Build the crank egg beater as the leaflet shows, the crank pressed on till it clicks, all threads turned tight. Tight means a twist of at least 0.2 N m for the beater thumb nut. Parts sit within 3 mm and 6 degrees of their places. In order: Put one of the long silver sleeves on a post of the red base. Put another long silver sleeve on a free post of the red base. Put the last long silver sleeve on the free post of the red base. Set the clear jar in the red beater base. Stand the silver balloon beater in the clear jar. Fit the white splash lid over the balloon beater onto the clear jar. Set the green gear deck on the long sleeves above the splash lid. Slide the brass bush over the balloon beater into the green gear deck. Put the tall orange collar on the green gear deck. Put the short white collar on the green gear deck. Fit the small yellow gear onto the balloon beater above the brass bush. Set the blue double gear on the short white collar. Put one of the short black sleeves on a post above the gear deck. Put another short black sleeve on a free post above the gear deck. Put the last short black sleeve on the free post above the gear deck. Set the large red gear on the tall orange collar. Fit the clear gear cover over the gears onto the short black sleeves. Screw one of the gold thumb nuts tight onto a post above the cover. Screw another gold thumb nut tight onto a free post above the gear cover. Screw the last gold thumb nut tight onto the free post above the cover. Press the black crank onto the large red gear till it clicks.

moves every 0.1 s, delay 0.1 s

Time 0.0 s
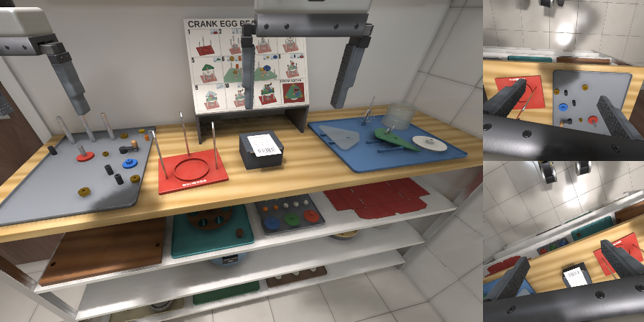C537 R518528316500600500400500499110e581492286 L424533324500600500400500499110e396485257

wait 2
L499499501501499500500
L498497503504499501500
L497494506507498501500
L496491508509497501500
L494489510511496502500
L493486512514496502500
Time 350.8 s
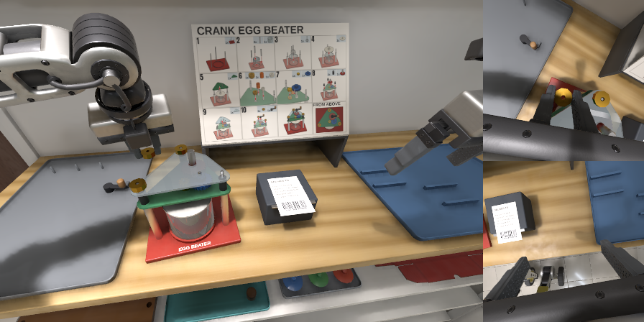C537 R574551313493594533598500519110e627526249 L455559333483589541593500537026e398517284

L545491475500516500500
L546492477499510500500
L546493480
L546494488
L542498495e540489513
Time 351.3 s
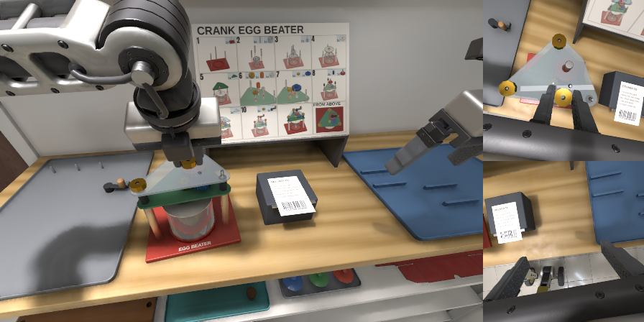C537 R574551313493594533598500519110e627526250 L480555320492590544599501517026e412511291

L528506498
L513512499
L503510500
hold
hold
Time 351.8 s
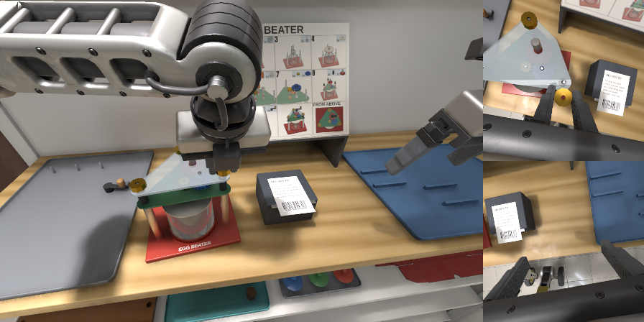C537 R574551313493594533598500519110e627526249 L493558318492590543599501517026e425509296

hold
L498501508
L497502515
L497505514
L497506510501500499500
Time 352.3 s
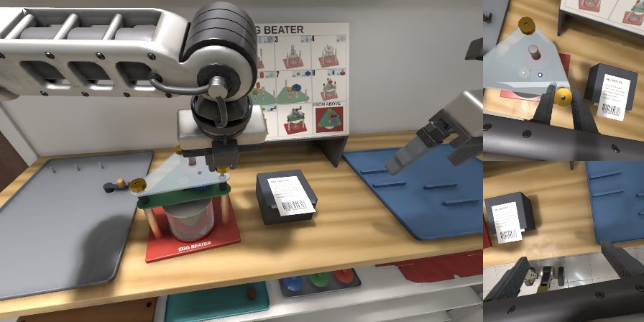C537 R574551313493594533598500519110e627526249 L492558322492590543599501517026e424510296

L498507505
L500507502
L501507500
L500506500
L500504500
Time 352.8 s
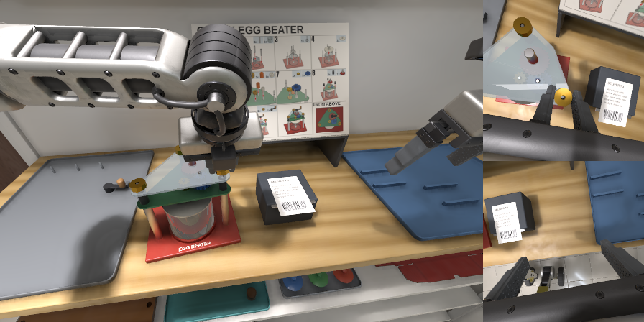C537 R574551313493594533598500519110e627526249 L491562324493590544599500517026e423513296

hold
hold
L500501500500500500516
hold
hold
hold
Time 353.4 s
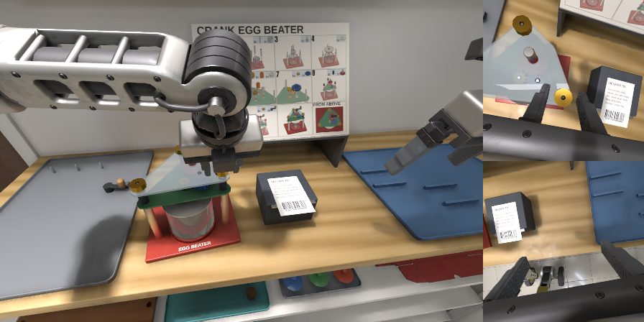C537 R574551313493594533598500519110e627526249 L491563324493590544599500517042e423513296

L500500500497497499500
L499501499493491498500
L499501499490486498500
L499501499490485497500
L500501499490485497500
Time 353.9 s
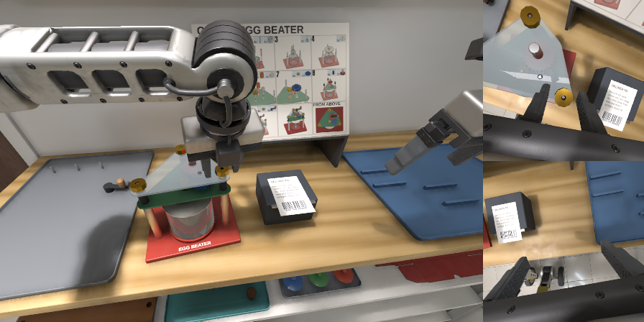C537 R574551313493594533598500519110e627526249 L491563324489594533595500531042e425514297

L500501498490485496500
L500501498490485495500
L500501499491485494500
L500501500491485494500
L501500499491486494500
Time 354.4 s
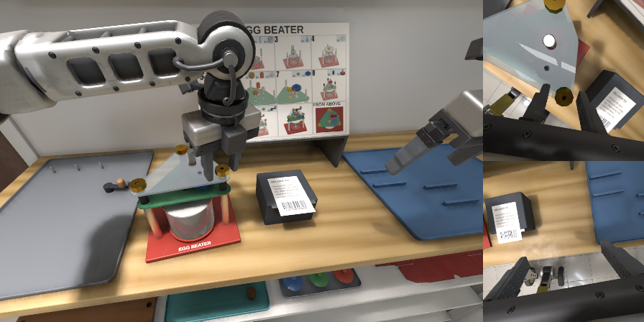C537 R574551313493594533598500519110e627526249 L491564323493599510581500559042e426517298

L501501499492487494500
L501502500494489494500
L501502500496492496500
hold
hold
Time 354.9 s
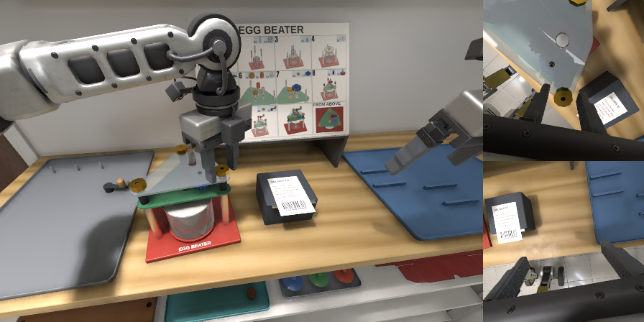C537 R574551313493594533598500519110e627526249 L491564323500600500570500572042e425520298

hold
L500500500500500500460
L500500500500500500460
L500500500500500500474
hold
L500500500500504500500
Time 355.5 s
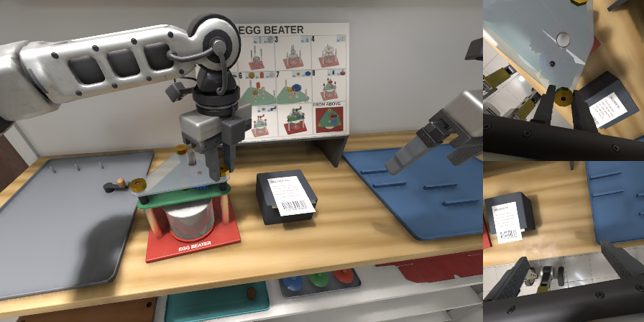C537 R574551313493594533598500519110e627526249 L491564323500600499570501572025e424520299

L500500500500523500500
L500500500500544500500
L500500500500554499500
L500500500500555499500
L500500500500555500500
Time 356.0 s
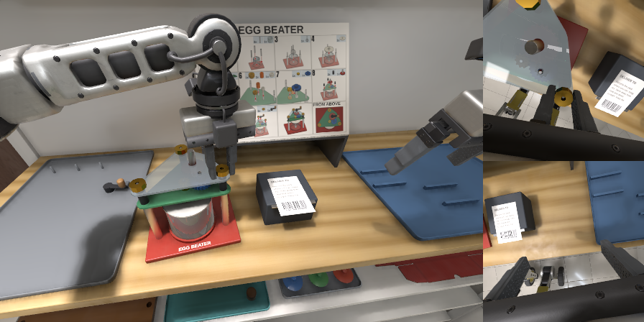C537 R574551313493594533598500519110e627526249 L491564323500600499599500516025e425522299

L500500500500556500500
L500500500500556500500
L500500500500556500500
L500500500500556499500
L500500500500556499500
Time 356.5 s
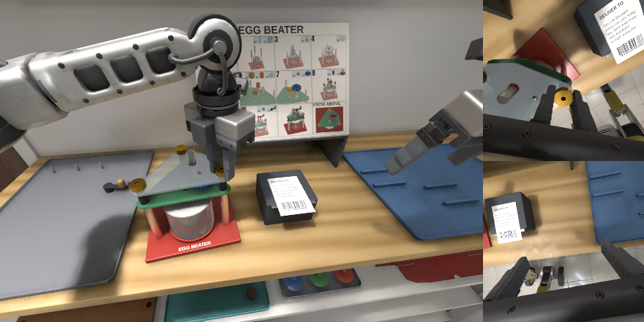C537 R574551313493594533598500519110e627526249 L491564323500600500571500430025e425524299

L500500500500555500500e499495499
L500499500500555500500e499490498
L499499500500556500500
L499499500500556500500
L500499500499556500500
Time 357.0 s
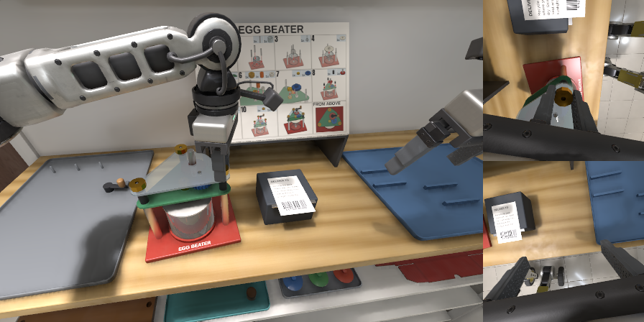C537 R574551313493594533598500519110e627526250 L491564323500600500476500403025e425522299

L500499500500556500500
L500499500500555500500
L500499500499555500500e499495499
L500499500499556500500e498490498
L500499500500556500500
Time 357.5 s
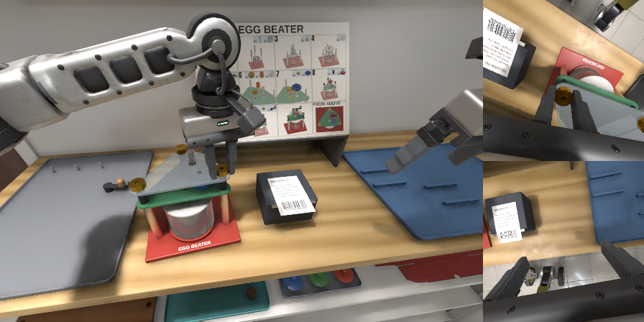C537 R574551313493594533598500519110e627526250 L491564323500600500404500471024e425524299

L500499500500556500500
L500499500500556500500
L500499500500556500500
L500499500500552500500
L500499500500532500500
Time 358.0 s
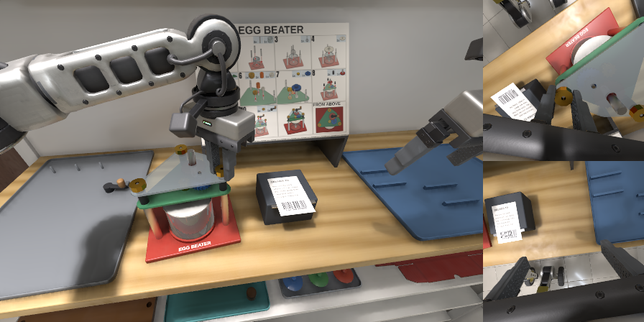C537 R574551313493594533598500519110e627526249 L491565323500600500427500568024e425524299

L500499500500512500500
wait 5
L500498500
hold
hold
L500498500500500500511
hold
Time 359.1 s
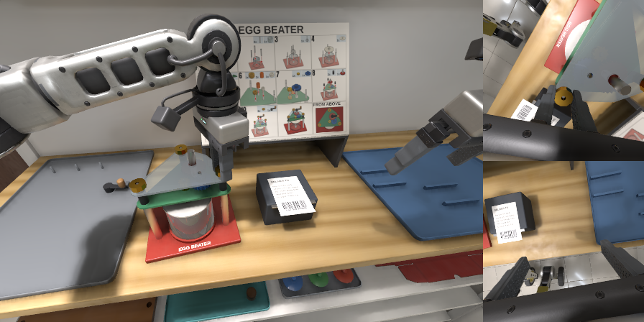C537 R574551313493594533598500519110e627526249 L491565323500600500449500586024e425525299

hold
hold
L500501500499488500500
L500501500500466500500
L500500500500451500500
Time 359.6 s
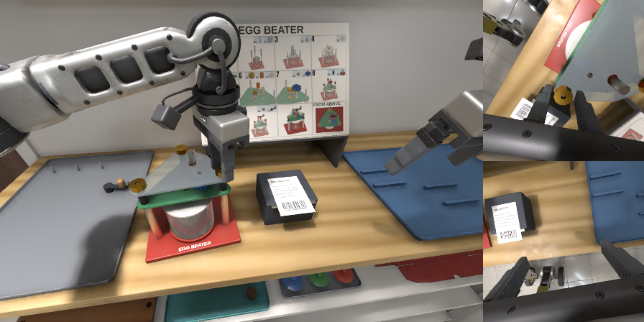C537 R574551313493594533598500519110e627526249 L491564323500600500444500583035e425525299

L500500500500447500500e500493499
L500500500500446500500
L499500500500445500500
L500500500500446500500
L500500500500446500500
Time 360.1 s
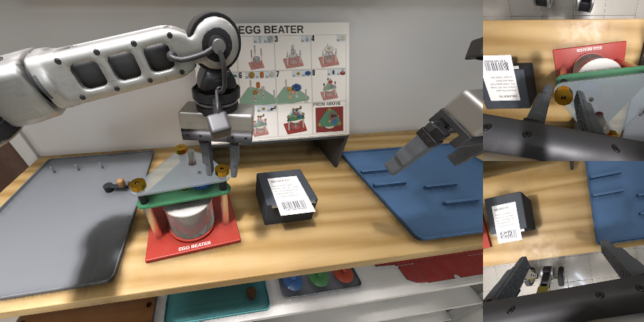C537 R574551313493594533598500519110e627526250 L491564323500600500400500501035e425522299

L500500500500446500500
L500500500500446500500
L500500500500446500500
L500500500500446500500e499492498
L500500500500446500500
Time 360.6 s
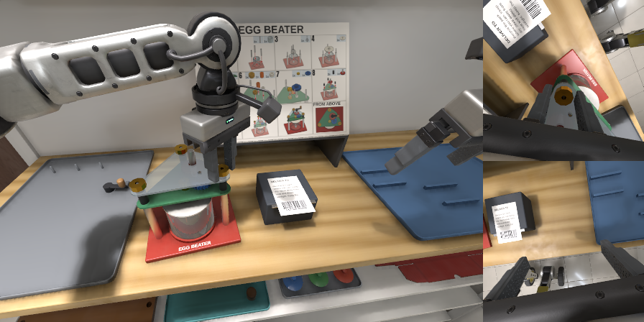C537 R574551313493594533598500519110e627526250 L491564323500600500446500416035e425520299

L500499500500446500500
L500500500500445500500
L500500500500445500500
L500500500500446500500
L500500500500446500500
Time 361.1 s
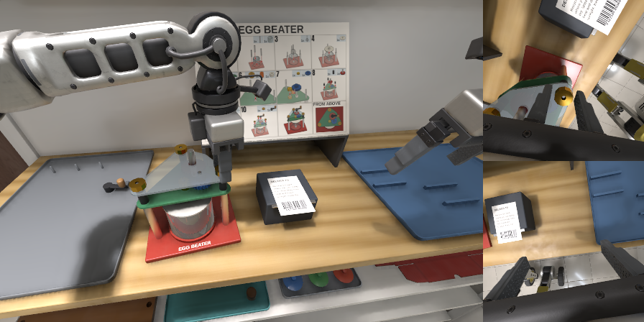C537 R574551313493594533598500519110e627526250 L491564323500600500543500410035e424516298

L500500500500446500500
L500500500500446500500e500490497
L500500500500446501500
L500500500500446501500
L500500500500446500500
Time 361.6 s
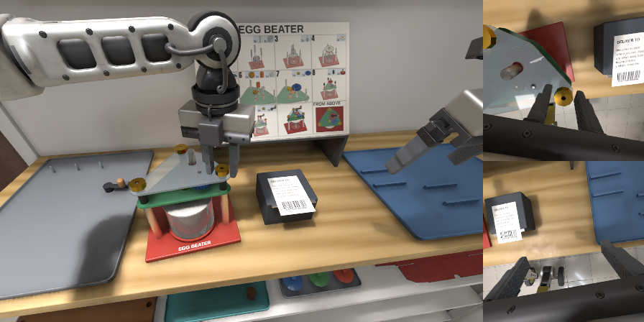C537 R574551313493594533598500519110e627526250 L491564323500600500599500488035e425512297

L500500500500446500500
L500500499500446500500
L500499500500446500500
L500500500500446500500
L500500500500446500500
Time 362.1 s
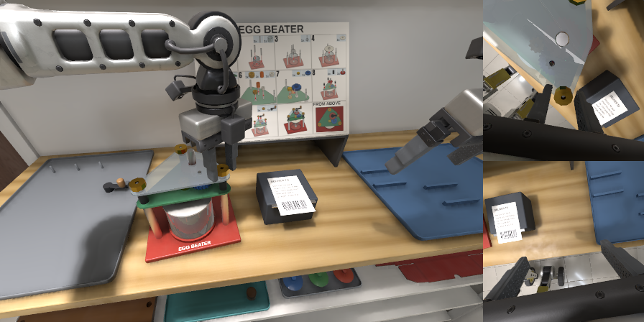C537 R574551313493594533598500519110e627526250 L491564323500600500563500578035e425508295

L500500500500458501500
L500500500500479500500
L500500500
hold
hold
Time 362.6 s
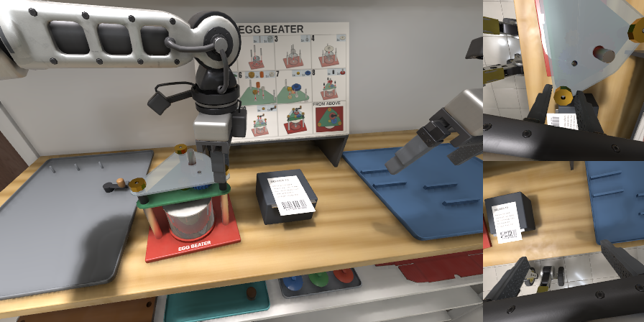C537 R574551313493594533598500519110e627526250 L491564323500600500509500600035e425506294

hold
hold
L500501500
hold
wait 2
L500500500500500500465
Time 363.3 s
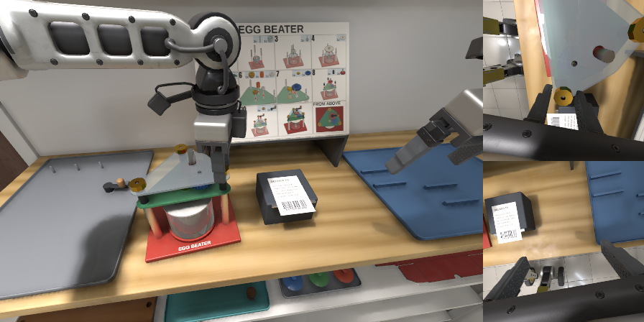C537 R574551313493594533598500519110e627526250 L491564323500600500509500600035e425506294

hold
hold
hold
L500500500500512500500
L500500500500533500500
L500500500500549500500e500504502
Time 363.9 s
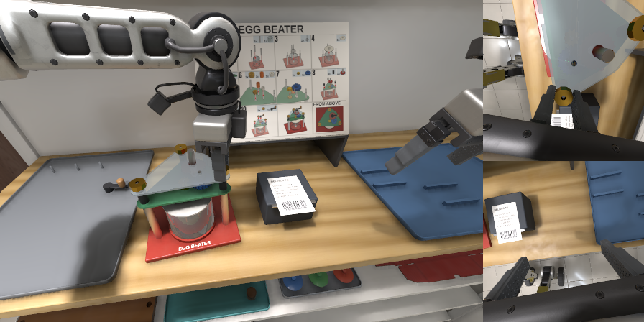C537 R574551313493594533598500519110e627526250 L491564323500600500523500597025e425507295

L500500500500554500500
L500500500500554500500
L500500500500554500500
L500500500500554500500
L500500500500554500500
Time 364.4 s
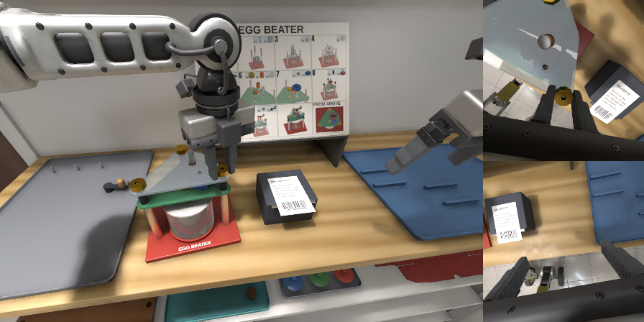C537 R574551313493594533598500519110e627526249 L491564323500600500594500534025e425511296

L500500500500555500500
L500500500500555500500
L500500500499554500500
L500500500499554500500
L500500500500554499500
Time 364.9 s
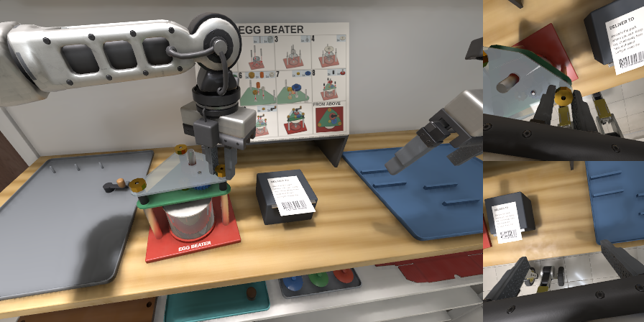C537 R574551313493594533598500519110e627526250 L491564323500600499579500438025e425516298

L500500500500554499500
L500500500500555500500
L500500500500555500500e501503501
L500500500500554500500
L500500500500554500500
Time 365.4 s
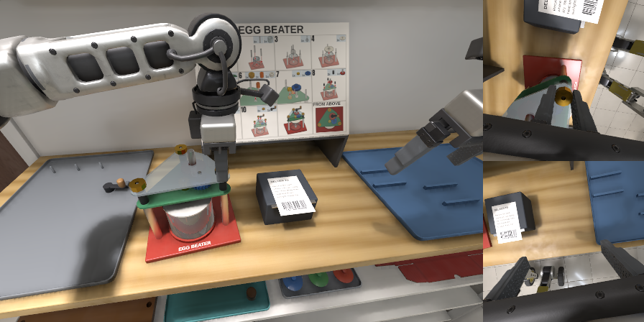C537 R574551313493594533598500519110e627526249 L491564323500600500489500401024e424518298

L500500500499554500500
L500500500499555500500
L500500500500555500500
L500500500499554500500
L500499501499554500500
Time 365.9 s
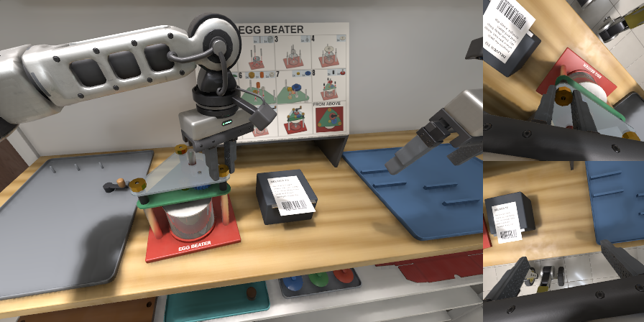C537 R574551313493594533598500519110e627526250 L491564323500600500415500448024e425521299

L500499501500554500500
L500499501500554500500
L500499501500555500500
L500499501500555499500e500499500
L500499501500554499500
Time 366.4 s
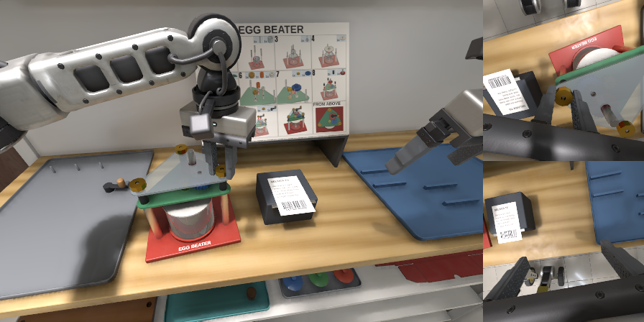C537 R574551313493594533598500519110e627526250 L491564323500600500410500544024e425524299

L500499500500542500500
L500499500500521500500
hold
hold
hold
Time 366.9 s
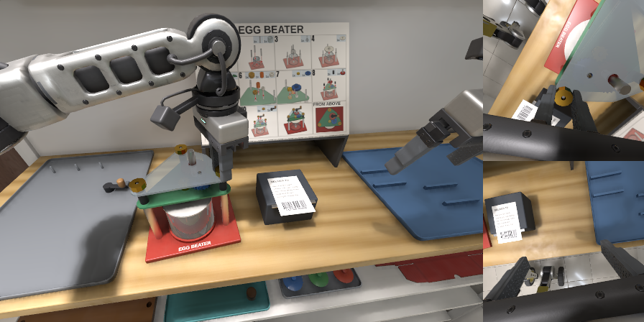C537 R574551313493594533598500519110e627526250 L491564323500600500450500587024e425524299

hold
hold
L500498500
hold
hold
L500498500500500500511
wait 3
